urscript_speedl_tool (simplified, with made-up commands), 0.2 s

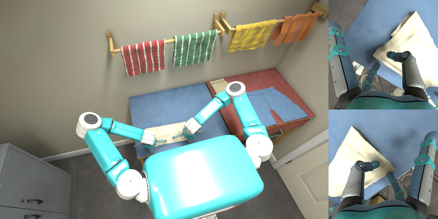R 103 1031 487, -4 98 22, 17 22 -96, 26, tips 0 -20 123, 95 0 110, 0 20 123, -93 0 112. L -135 1031 433, -7 97 25, -17 -25 95, 26, tips 0 20 123, 95 0 110, 0 -20 123, -96 0 108. Base. Camera 1868, -4 83 56, 100 5 0

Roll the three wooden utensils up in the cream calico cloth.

right: speedl(in_tool([-0.005, -0.040, -0.048, 0.13, 0.00, 0.00]), a=5)
right: rq_move(202)
right: set_thumb([0.000, 0.000, 0.000])
right: set_index([0.000, 0.000, 0.000])
right: set_middle([0.000, 0.000, 0.000])
right: set_ring([0.000, 0.000, 0.000])
left: speedl(in_tool([-0.002, 0.032, -0.043, -0.15, 0.02, 0.00]), a=5)
left: rq_move(203)
left: set_thumb([0.000, 0.000, 0.000])
left: set_index([0.000, 0.000, 0.000])
left: set_middle([0.000, 0.000, 0.000])
left: set_ring([0.000, 0.000, 0.000])
set_base([0.000, 0.000, 0.00])
